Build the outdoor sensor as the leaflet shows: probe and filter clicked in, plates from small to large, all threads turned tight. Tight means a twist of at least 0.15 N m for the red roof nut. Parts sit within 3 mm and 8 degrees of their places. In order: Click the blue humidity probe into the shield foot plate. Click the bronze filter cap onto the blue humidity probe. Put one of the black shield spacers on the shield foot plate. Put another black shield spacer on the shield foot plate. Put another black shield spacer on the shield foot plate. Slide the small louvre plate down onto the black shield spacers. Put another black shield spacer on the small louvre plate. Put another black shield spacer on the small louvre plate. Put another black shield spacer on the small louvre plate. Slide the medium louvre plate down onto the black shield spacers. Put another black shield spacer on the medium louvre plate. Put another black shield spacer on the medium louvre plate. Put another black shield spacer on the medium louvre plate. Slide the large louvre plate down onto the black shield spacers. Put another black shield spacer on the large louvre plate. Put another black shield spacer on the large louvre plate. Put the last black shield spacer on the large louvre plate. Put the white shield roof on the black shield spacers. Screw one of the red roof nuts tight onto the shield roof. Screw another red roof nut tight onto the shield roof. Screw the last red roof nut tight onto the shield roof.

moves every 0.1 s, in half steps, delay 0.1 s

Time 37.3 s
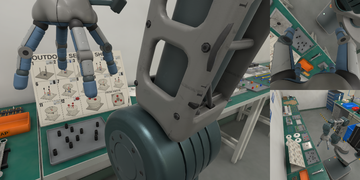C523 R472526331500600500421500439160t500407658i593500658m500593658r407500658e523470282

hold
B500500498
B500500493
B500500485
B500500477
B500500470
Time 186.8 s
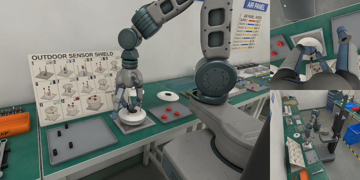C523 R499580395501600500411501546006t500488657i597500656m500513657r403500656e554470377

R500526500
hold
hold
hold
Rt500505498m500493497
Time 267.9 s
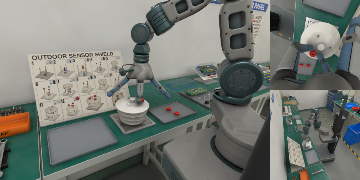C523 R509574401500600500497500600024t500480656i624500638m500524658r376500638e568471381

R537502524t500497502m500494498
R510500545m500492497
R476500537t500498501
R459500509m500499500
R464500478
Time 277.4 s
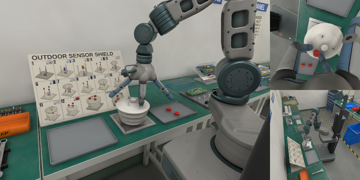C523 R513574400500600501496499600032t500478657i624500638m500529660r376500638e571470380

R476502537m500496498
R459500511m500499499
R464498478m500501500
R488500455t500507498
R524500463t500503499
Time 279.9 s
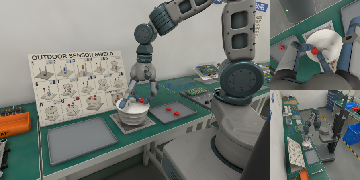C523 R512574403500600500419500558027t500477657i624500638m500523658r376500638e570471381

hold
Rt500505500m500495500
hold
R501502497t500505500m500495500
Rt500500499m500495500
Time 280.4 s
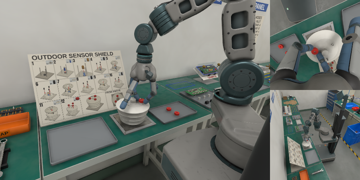C523 R512574403500600500418500557020t500480658i624500638m500519658r376500638e570471381

R502504499t500507497m500490496
Rt500520489i497500502m500471482r503500503
R502504499t500531479i494500505m500457464r506500505
Rt500534476i493500506m500453458r507500506
Rt500533477i493500505r507500506
R500502500500504500500t500532477i493500505m500454459r507500505
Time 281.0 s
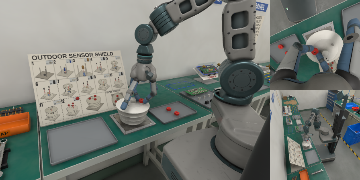C523 R512574403500600500418500557015t500483656i619500642m500517657r381500642e570471381

R500502500500508500500i493500505r507500505
R500502500499514498500i493500505r507500505
R500502500499524498500i493500505r507500505
R500502500499536498500i493500504r507500505
R502502499500548500500i493500504r505500503
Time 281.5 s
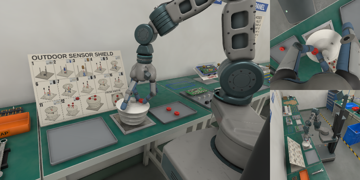C523 R512574403500600500424500565015t500483656i609500650m500516657r391500650e570471381

R500502500500558500500i493500504r501500500
R500502500500564500500i493500504r498500499
R500502500497566499500t500532478r501500500
R500502500497566499500i497500501r503500502
R500502500500568500500r501500501
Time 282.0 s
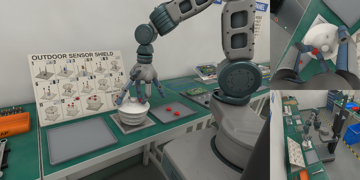C523 R512574403500600500467500594015t500483656i599500655m500516657r393500652e569471381

R501502497500568500500i499500500r502500501
R499502498500566500500m500454458r500500499
R500502500498566501500r498500499
R500502500498566501500r501500500e501504504
R499502498498566501500r503500502
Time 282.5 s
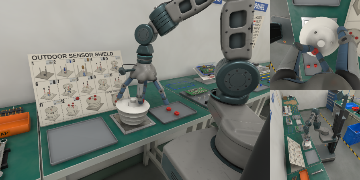C523 R512574403500600501527500596015t500483656i597500656m500516657r396500653e569470381

R499502498500564500500r501500500
R499502498499560498500r502500501
R499502498498546501500
R499500498498532501500r503500501
R499500498500516500500
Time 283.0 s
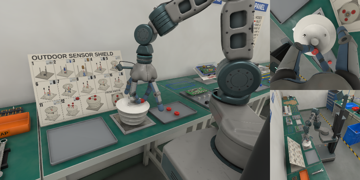C523 R512574403500600500573500569015t500483656i597500656m500517657r398500654e569471381

hold
Rr503500501
hold
Rt500525485m500462471
Rt500509496m500485493r499500500
Rt500499500m500501500r498500499
Rt500497500m500503500
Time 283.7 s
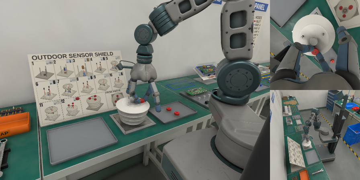C523 R512574403500600500577500563016t500482656i597500656m500518657r402500655e569471381

Rt500495500m500504499
Rt500493500i513500493m500506499r488500493
Rt500492501i518500489m500506500r485500491
Rt500493501i519500488m500504500r481500488
R501500502t500494502i516500489r486500490
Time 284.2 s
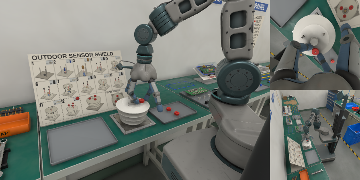C523 R512574402500600500577500563031t500475656i610500649m500525657r390500649e569471381

R501500502500492500500i511500492r490500492
R500498500500480500500
R499500498500446500500i503500497r497500497
R500500500500412500500t500499501
R500500500500396500500
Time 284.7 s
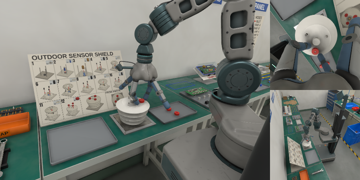C523 R512574403500600500556500583036t500470658i623500639m500526657r377500639e569471381

R500502500500394500500t500501500r499500499
R500502500500394500500t500502500
R500502500500392500500
R500500500500392500500t500501500
R500500500500400500500t500502499
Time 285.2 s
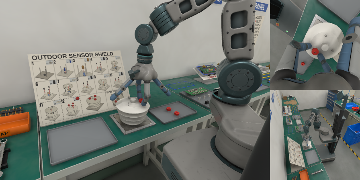C523 R512574403500600500462500592034t500472658i623500639m500526657r376500638e570471381

R500500500500438500500t500502499
R501500502502478499500
Rt500501500
hold
Rt500505500m500496500
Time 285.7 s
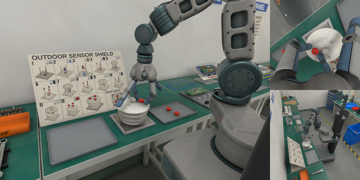C523 R512574403500600500430500571032t500474657i623500639m500526657r376500638e570471381

Rm500496501
Rt500505500
R500502500t500505500m500496500
Rt500505500m500495500
R499502498t500503500m500495500
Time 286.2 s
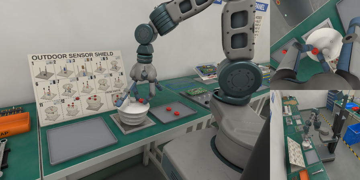C523 R512574403500600500430500572021t500480658i623500639m500521657r376500638e570471381

Rt500499500m500495500
Rt500508496m500490495
Rt500522487i497500502m500471481r503500503
Rt500533477i494500505m500457464r506500505
Rt500534475i493500506m500454459r507500506
Rt500533476i493500505r507500506
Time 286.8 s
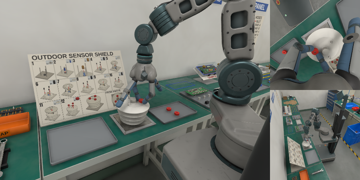C523 R512574403500600501430500572015t500483657i621500641m500517657r378500640e569471381

Ri493500505m500455460r507500505
Ri493500505r507500505
Ri493500505r507500505
Ri493500505r507500505
Ri493500504r507500505
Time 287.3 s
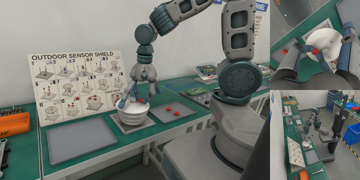C523 R512574403500600501430499572015t500483656i611500648m500517657r389500648e570471381

R500500500498502501500i493500504r504500503
R500500500498506501500i494500503r501500500
R500500500499514498500i494500503r497500498
R500500500499518498500
R500502500500520500500t500532477i496500502m500455459r497500498
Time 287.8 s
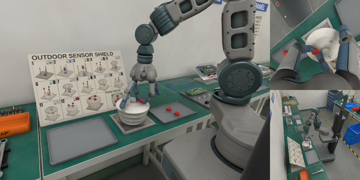C523 R512574403500600500434500575015t500483656i601500654m500517657r394500652e569471381

R500502500500522500500
R500500500500522500500
R500500500499522498500
R500500500500516500500
R500500500500512500500
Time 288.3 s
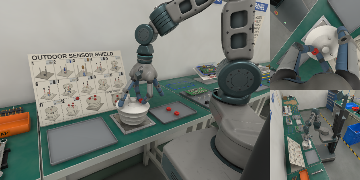C523 R512574403500600500449500586014t500483656i598500656m500517656r391500650e569471381

R500500500498508501500
R500500500497508499500
R500500500500508500500
R500500500500508500500
R500500500500508500500
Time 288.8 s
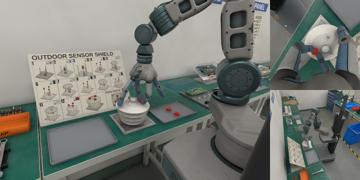C523 R512574403500600500456500590014t500483656i598500656m500517656r391500650e569471381

R500500500500508500500
R500500500500510500500
R500500500500510500500
R500500500499508498500
R500500500499508498500
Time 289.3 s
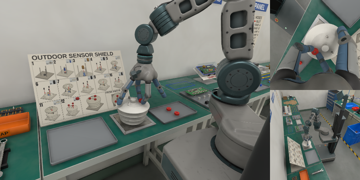C523 R512574403500600500462500593014t500483656i598500656m500517656r391500650e569471381

R500500500500514500500
R500500500500520500500
R500500500500522500500
R500500500500522500500
R500500500500522500500e505506503
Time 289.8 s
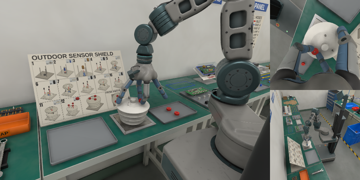C523 R512574403500600500475500597014t500483656i598500656m500517656r391500650e569471381

R500500500498522501500
R500500500498524501500
R500500500500522500500
R500500500500516500500
R500500500500512500500
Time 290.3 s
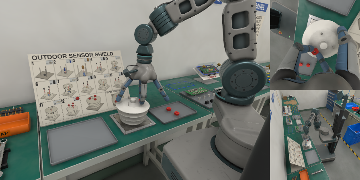C523 R512574403500600500494500600015t500483656i598500656m500517656r391500650e570471381

R500500500500508500500
R500500500500508500500
R500500500500508500500
R500500500500508500500
R500500500500508500500
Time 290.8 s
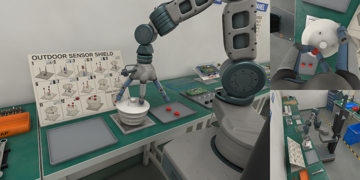C523 R512574403500600500502500600015t500483656i598500656m500517656r391500650e570471381

R500500500498508501500
R500500500498510501500
R500500500500510500500
R500500500500508500500
R500500500500508500500
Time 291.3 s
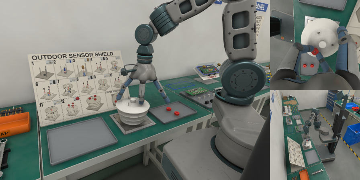C523 R512574403500600500508500600015t500483656i598500656m500517656r391500650e570471381

R500500500500508500500
R500500500500508500500
R500500500500510500500
R500500500500510500500
R500500500500508500500
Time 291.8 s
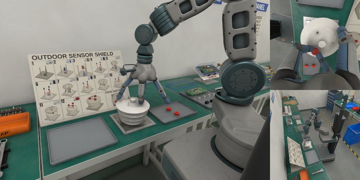C523 R512574403500600500515500599015t500483656i598500656m500517656r391500650e570471381

R500500500498510501500t500532478m500454458
R500500500498514501500
R500500500499520498500
R500500500499522498500
R500500500500522500500
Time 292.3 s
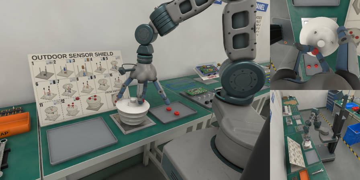C523 R512574403500600500525500597015t500483656i598500656m500517656r391500650e569471381

R500500500500522500500
R500500500500524500500
R500500500500524500500
R500500500500522500500
R500500500500516500500
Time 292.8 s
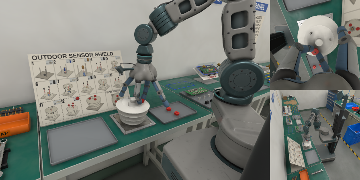C523 R512574403500600500543500590015t500483656i598500656m500517656r391500650e569471381

R500500500500512500500
R500500500500510500500
R500500500500510500500
R500500500500500500500
hold
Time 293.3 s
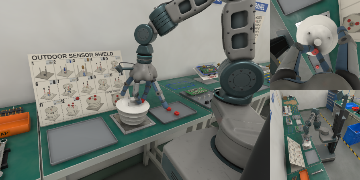C523 R512574403500600500552500585015t500483656i598500656m500517656r391500650e569471381

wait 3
Rt500528482m500459465
Rt500512494m500480489
Rt500499500m500501500
Rt500497500m500503500
R500500500t500496500m500504500
Rt500493500i511500494m500507500r494500496
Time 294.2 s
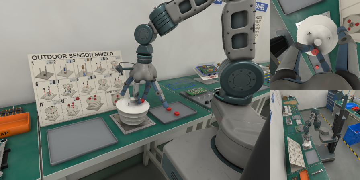C523 R512574403500600500551500586020t500480657i598500656m500520657r391500650e569471381

Rt500493500i515500491m500507500r490500492
Rt500495501i515500491r490500492
Rt500497501i514500490m500502501r491500492
Ri511500492
R500500500i510500492r495500496
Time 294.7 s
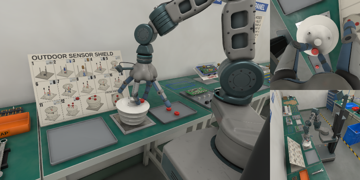C523 R512574403500600500551500586034t500474657i615500645m500527657r380500642e569471381

hold
Rr498500498
R500500500i502500498
R500498500
R500482500t500499501
R503464501500498500500t500500501
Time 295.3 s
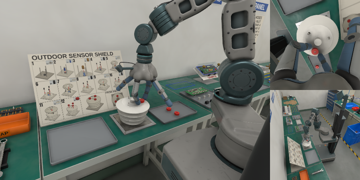C523 R512574403500600500551500586035t500473657i623500638m500527658r376500639e569471381

R510466505500490500500t500501500
R516482512500480500500
R524496518500472500500
R531500520500466500500
R534502521500464500500
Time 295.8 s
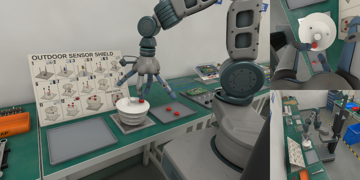C523 R515568405500600500539500592034t500473658i624500638m500527658r376500638e575470380

R532502523499464498500
R532504523499462498500
R532504523500462500500
R534502521500462500500
R532502522500464500500
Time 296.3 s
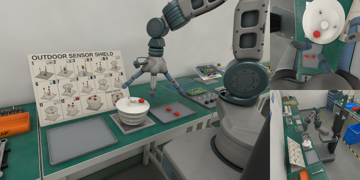C523 R524569411500600500505500600034t500473658i624500638m500527658r376500638e580470380

R532502522500464500500
R534502523500462500500
R534502523500462500500
R532504522500464500500
R532504522502464499500
